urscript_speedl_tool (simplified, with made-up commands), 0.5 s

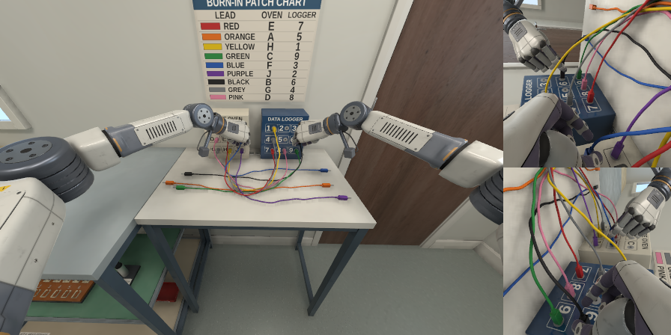R 192 298 602, -2 70 71, -100 1 -3, 9, tips 16 30 124, 15 64 126, 6 43 69, -10 41 63, -22 40 57. L -41 299 606, 6 71 71, -100 0 8, 7, tips 16 -31 124, 15 -63 125, 7 -44 66, -10 -41 59, -22 -40 54. Base. Head 0 34. Camera 399, 0 56 83, 100 0 0

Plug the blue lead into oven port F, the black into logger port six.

right: speedl(in_tool([0.000, 0.000, 0.000, 0.00, 0.00, 0.00]), a=5)
right: rq_move(247)
right: set_thumb([-0.001, 0.007, 0.002])
right: set_index([0.000, -0.009, 0.000])
right: set_middle([0.000, 0.000, 0.007])
right: set_ring([0.000, 0.000, 0.004])
right: set_little([0.000, 0.000, 0.000])
left: speedl(in_tool([0.000, 0.000, 0.000, 0.00, 0.00, 0.00]), a=5)
left: rq_move(252)
left: set_thumb([0.001, -0.008, 0.000])
left: set_index([0.003, 0.010, 0.000])
left: set_middle([-0.001, 0.001, 0.013])
left: set_ring([0.000, -0.001, 0.012])
left: set_little([-0.002, -0.001, 0.005])
set_base([0.000, 0.000, 0.000])
set_head([0.00, 0.00])
